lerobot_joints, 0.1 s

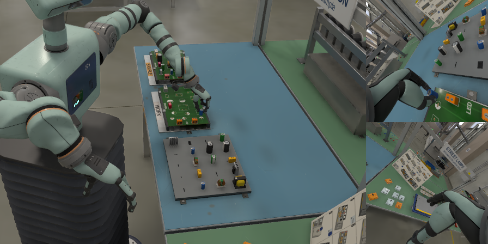R joints 54 131 -42 118 133 -62 32, 365 -434 422, 0 0 -100, 100 0 0, 81, tips 13 -10 103, 18 89 104, 3 90 105. L joints 4 91 -35 116 48 -34 61, 375 417 71, 0 0 -100, -100 8 0, 3, tips 13 -28 104, 13 -52 105, 6 -37 55. Torso joints 310. Base. Camera 635 -942 1040, -19 78 -60, 96 27 4
{"right_j1.pos": 54.0, "right_j2.pos": 131.0, "right_j3.pos": -41.6, "right_j4.pos": 117.9, "right_j5.pos": 132.8, "right_j6.pos": -62.2, "right_j7.pos": 32.3, "right_grip.pos": 100, "right_thumb_x.pos": 12.6, "right_thumb_y.pos": -10.3, "right_thumb_z.pos": 103.3, "right_index_x.pos": 17.8, "right_index_y.pos": 89.0, "right_index_z.pos": 104.3, "right_middle_x.pos": 3.4, "right_middle_y.pos": 89.6, "right_middle_z.pos": 105.3, "left_j1.pos": 4.2, "left_j2.pos": 90.6, "left_j3.pos": -35.3, "left_j4.pos": 116.2, "left_j5.pos": 48.2, "left_j6.pos": -34.1, "left_j7.pos": 61.3, "left_grip.pos": 4, "left_thumb_x.pos": 13.1, "left_thumb_y.pos": -28.5, "left_thumb_z.pos": 104.1, "left_index_x.pos": 13.4, "left_index_y.pos": -51.7, "left_index_z.pos": 105.0, "left_middle_x.pos": 5.6, "left_middle_y.pos": -36.6, "left_middle_z.pos": 55.4, "t1.pos": 310.4, "forward.pos": 0.0, "left.pos": 0.0, "turn_left.pos": 0.0}

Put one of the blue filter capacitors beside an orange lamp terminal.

{"right_j1.pos": 53.9, "right_j2.pos": 131.0, "right_j3.pos": -41.6, "right_j4.pos": 117.9, "right_j5.pos": 132.8, "right_j6.pos": -62.2, "right_j7.pos": 32.3, "right_grip.pos": 100, "right_thumb_x.pos": 12.6, "right_thumb_y.pos": -10.3, "right_thumb_z.pos": 103.3, "right_index_x.pos": 17.8, "right_index_y.pos": 89.0, "right_index_z.pos": 104.3, "right_middle_x.pos": 3.4, "right_middle_y.pos": 89.6, "right_middle_z.pos": 105.3, "left_j1.pos": 4.0, "left_j2.pos": 90.0, "left_j3.pos": -36.9, "left_j4.pos": 112.1, "left_j5.pos": 48.4, "left_j6.pos": -29.8, "left_j7.pos": 57.3, "left_grip.pos": 0, "left_thumb_x.pos": 13.8, "left_thumb_y.pos": -34.4, "left_thumb_z.pos": 102.5, "left_index_x.pos": 14.1, "left_index_y.pos": -46.5, "left_index_z.pos": 103.4, "left_middle_x.pos": 5.5, "left_middle_y.pos": -36.6, "left_middle_z.pos": 55.3, "t1.pos": 310.3, "forward.pos": 0.0, "left.pos": -0.2, "turn_left.pos": 0.0}
